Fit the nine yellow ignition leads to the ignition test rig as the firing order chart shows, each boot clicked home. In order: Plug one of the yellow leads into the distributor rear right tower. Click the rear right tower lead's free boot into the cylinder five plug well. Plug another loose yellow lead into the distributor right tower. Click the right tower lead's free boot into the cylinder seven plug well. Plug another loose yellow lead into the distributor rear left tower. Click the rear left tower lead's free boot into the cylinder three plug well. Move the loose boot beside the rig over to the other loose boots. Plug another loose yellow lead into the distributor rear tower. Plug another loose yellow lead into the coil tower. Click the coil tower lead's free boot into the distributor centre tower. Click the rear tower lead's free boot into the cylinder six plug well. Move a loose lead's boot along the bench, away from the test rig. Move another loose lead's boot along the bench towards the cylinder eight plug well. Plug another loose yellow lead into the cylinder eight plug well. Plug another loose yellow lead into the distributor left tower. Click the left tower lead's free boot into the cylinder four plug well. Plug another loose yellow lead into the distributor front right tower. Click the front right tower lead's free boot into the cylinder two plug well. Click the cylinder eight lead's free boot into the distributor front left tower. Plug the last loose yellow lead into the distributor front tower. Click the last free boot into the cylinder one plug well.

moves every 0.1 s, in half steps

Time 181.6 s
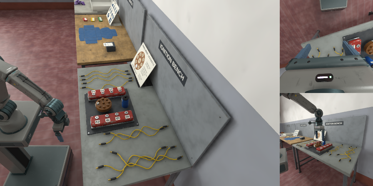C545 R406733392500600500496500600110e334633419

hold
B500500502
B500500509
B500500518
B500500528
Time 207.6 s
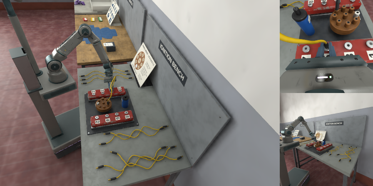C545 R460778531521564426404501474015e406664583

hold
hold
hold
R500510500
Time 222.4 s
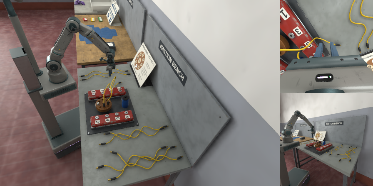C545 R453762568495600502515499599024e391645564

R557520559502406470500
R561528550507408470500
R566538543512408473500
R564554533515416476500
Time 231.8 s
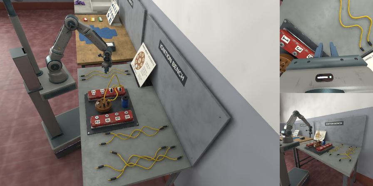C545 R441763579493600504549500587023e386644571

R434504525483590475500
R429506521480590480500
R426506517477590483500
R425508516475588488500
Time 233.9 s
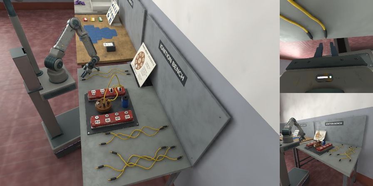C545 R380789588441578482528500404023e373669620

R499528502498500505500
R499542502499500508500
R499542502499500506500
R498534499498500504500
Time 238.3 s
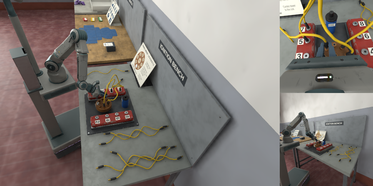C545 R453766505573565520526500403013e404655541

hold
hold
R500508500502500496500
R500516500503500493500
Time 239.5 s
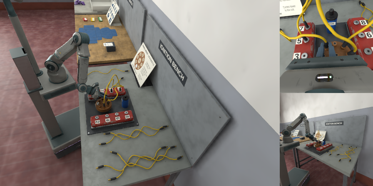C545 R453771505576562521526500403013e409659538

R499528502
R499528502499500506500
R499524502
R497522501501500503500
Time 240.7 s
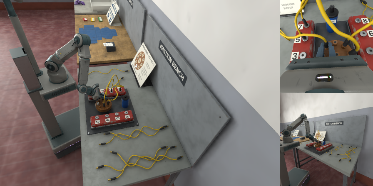C545 R453773505575562521527500404013e410661537

R497498501499500502510
hold
hold
hold
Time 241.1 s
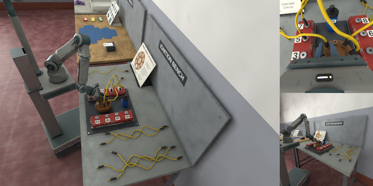C545 R452773505575563521527500404023e410661538

R491488496
R473466492
R458450492500496500500
R452444496498490504500e450452504
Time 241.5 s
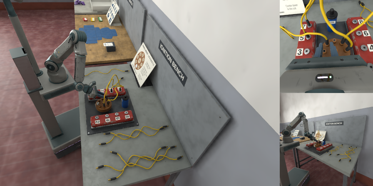C545 R446765503574563522528500404023e404655537

R454446519495470511500e447452515
R460452554490438522500e447454531
R476466577482416529500e460468545
R498482587473408530500e484486559
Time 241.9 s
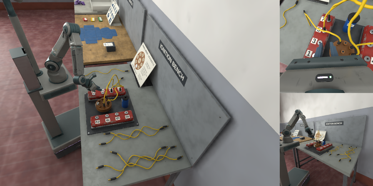C545 R439756515547577544569499428023e393646543

R515496593469406525500
R525506595468406518500
R530512593466406513500
R536514591466406507500
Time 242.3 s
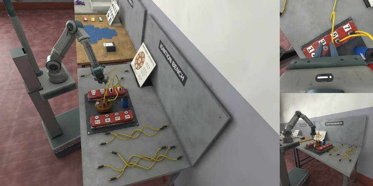C545 R444757535504592539600499491023e395647558

R541518589468406499500
R544520586470406493500
R544520586472406489500e501522571
R545520584474406484500e494518566
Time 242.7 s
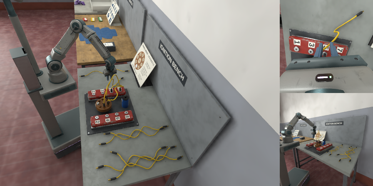C545 R454762554490599514581500559023e396651573

R545520584479404479500e489512552
R544518582484404477500e486506540
R544518582489406475500e488502527
R542516581493406473500e490498513
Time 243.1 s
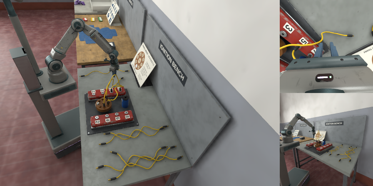C545 R464766572504600500521500598023e394653583

R542516581498406471500
R540516582504406471500
R538520581508406473500
R538524581514406474500
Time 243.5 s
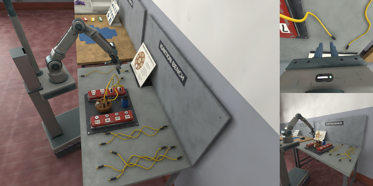C545 R471769588520598509459500591023e396653579

R534538575517412477500
R529558562517426481500
R520568542514450489500
R509562519509476495500
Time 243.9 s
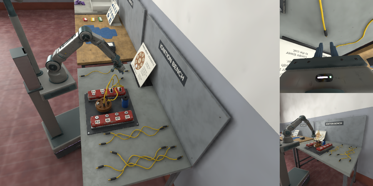C545 R478783602521592532416501554023e410661564

R500544504
R498522499
hold
hold
hold
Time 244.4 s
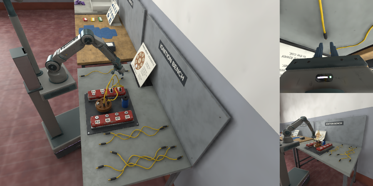C545 R478787602521592533416500554023e414666561

hold
R503522499
R503544499502498501500
R504548500
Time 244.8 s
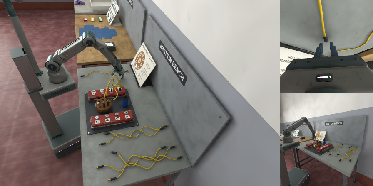C545 R478793602520592534415499553023e417669560

R504540500
R500534500
R498528499
R500516500
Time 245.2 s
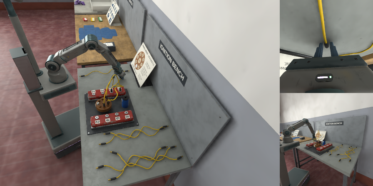C545 R479799602521592534415500553023e421675559

hold
hold
hold
R500500500500500500477
hold
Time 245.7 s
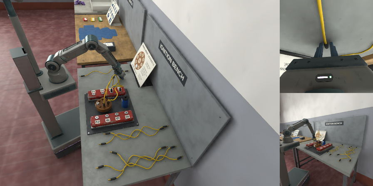C545 R479800602521592534415500553014e421675559

hold
hold
R500496500
R501472498
R499446497e472460514
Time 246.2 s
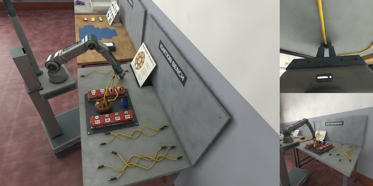C545 R479798602521592534415500553013e420674559

R494432493497496501500e462450516
R489428486495492502500e459448508
R475424462491484505500e452442498
R458422437489478506500e446436489
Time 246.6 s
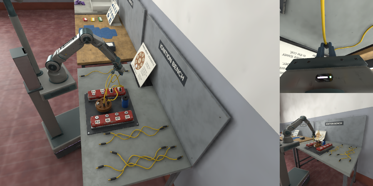C545 R476782598517593532412500547013e411662561

R448430421483472508500e444440483
R443440413479466508500e446448484
R441450407472464509500
R438456404463464509500
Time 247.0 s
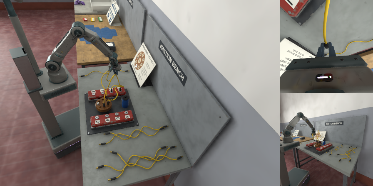C545 R464768580506598520403501525013e399650558

R437462401452464509500
R439468398441464508500
R441476394428466504500
R442482390419466499500
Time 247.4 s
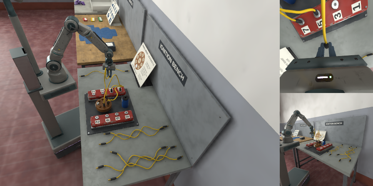C545 R450761558501598479400500499013e387643565

R448492388417466493500
R456502390420468488500
R471518405438476487500
R485534423460482491500
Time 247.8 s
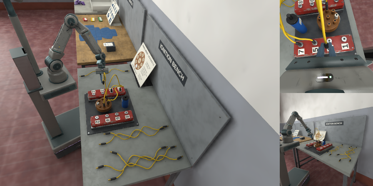C545 R440762535516572433403501477013e383647584

R496542441479490497500
R503540460492496499500
R505526480
hold
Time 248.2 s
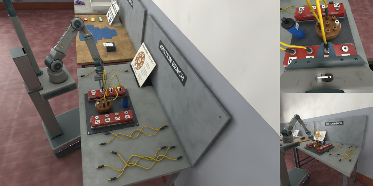C545 R440769526521565427404500473013e390656594

hold
R500500500
hold
hold
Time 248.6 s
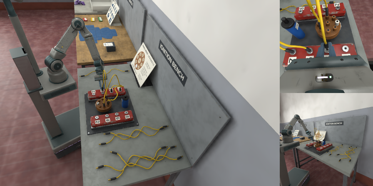C545 R440769526521565427404500473013e390656594

R500508500
R499520502502500501500
R499524502
R500520500
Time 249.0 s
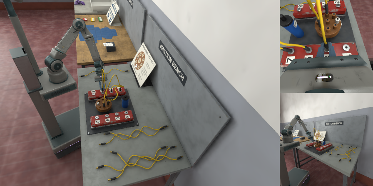C545 R440772526521566428404500473013e392659595

R500516500
R500516500
R500510500
R500506500
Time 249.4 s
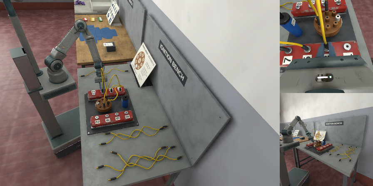C545 R440775526521566427404500473013e394662597

hold
hold
hold
R500512500502500501500
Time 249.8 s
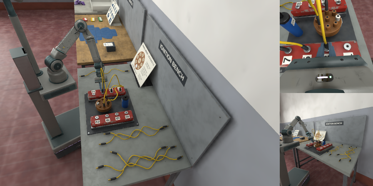C545 R440776526521566428404500473013e394662598

R500522500
R501526498504500502500
R501530498507500503500
R500524500504500502500
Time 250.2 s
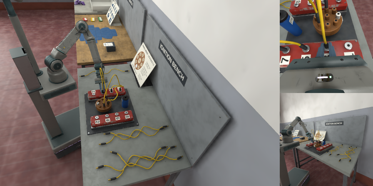C545 R440778526520566428404500473014e395665599

R500522500500500500500
hold
hold
hold
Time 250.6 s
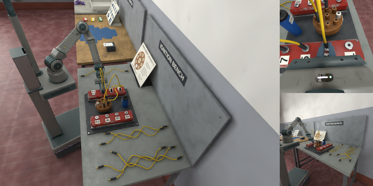C545 R440779526522565427404501473013e395667601

hold
R500506500
R500500500
R500498500
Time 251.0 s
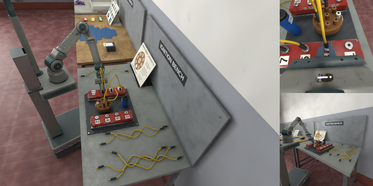C545 R440779526520566428404500473013e395666600

hold
hold
R500498500500500500510
hold
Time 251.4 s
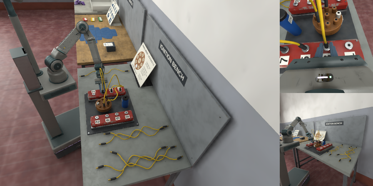C545 R440779526520566428404500473023e396666599

hold
hold
R496490509
R494470524
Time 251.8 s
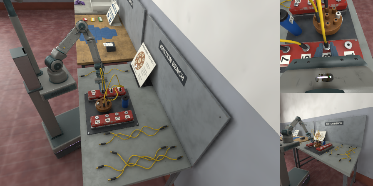C545 R440777527520566428404500473023e395664599

R491456535
R487452538502502501500
R477448545508508501500
R464440550518516504500
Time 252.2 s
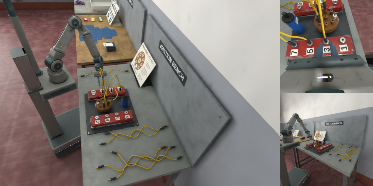C545 R436766537517570430403501477023e385652591

R448438551531530505500
R434442545546544505500
R434454534548546504500
R447470520541538501500
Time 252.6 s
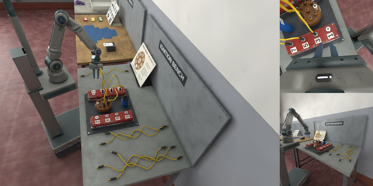C545 R424756545500586450400501503023e370636570

R468484512529524500500
R487494505
R496500500502504501500
R500500500
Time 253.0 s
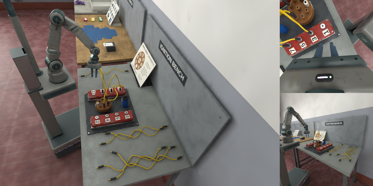C545 R420754546495592461401500514023e366634563

hold
B500500501
B500500506
B500500514
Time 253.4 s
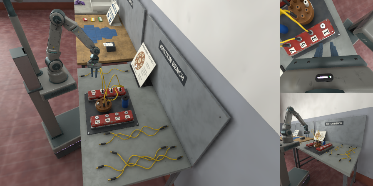C545 R420754547495592461401500513023e366634564

B499500523
B499500531
B499500537
R499500502 B498500543
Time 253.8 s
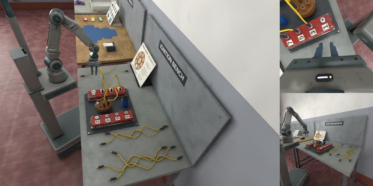C545 R418754556499592461400500503023e363634567

B498500549
B498500555
B498500560
B498500565
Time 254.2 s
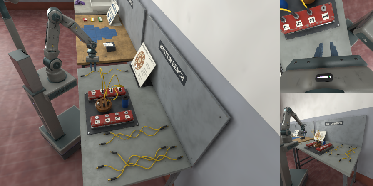C545 R413754570506592461401500486023e358634571

R500500500 B498500570
B497500574
B497500578
B497500581
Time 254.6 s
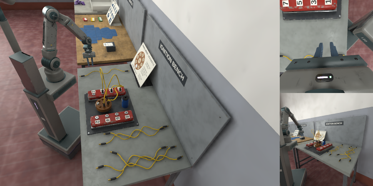C545 R404754588514592463406500465023e349634576

B497500583
B497500584
R500500500 B497500585
B497500585
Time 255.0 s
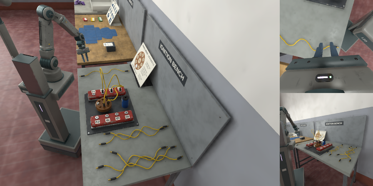C545 R391754603522592467417500445023e339634580

B497500585
B497500584
B497500582
B498500579
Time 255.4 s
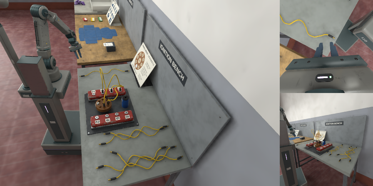C545 R370754617530592475435500424023e328634580

B498500575
B497500572
B497500568
B498500563
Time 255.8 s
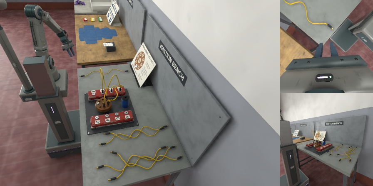C545 R352754623535592482453500412023e318634579

B498500557
B498500551
B498500545
B499500538
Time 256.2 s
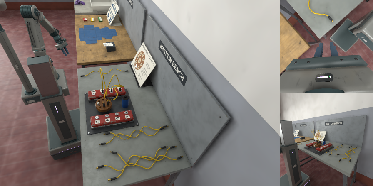C545 R338754625537592487466500406023e311634576

R502500501 B499500531
B499500524
B499500517
R503500499 B500500510
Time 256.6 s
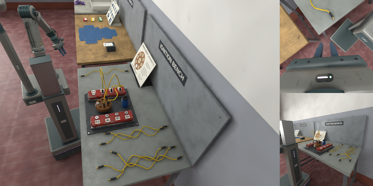C545 R333754626538592490473500404023e308634575

B499500503
R500500500 B495500497
B488500494
B481500491
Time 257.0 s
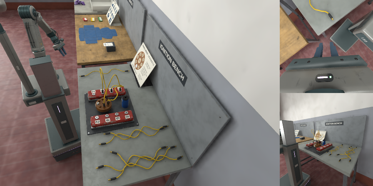C545 R335754623538592489472500404023e310634573

B474500489
B468500486
B462500484
B456501481
